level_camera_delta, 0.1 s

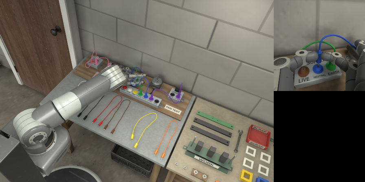R 43 1196 1164, 64 26 72, 75 0 -67, 5, tips 0 -15 158, 30 96 176, 0 13 160, -30 96 176. Base. Camera 1289, 5 77 64, 100 -6 0

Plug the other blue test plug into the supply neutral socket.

R499504501500500500495t500509495i500500500m500485491r500500500 B500500500
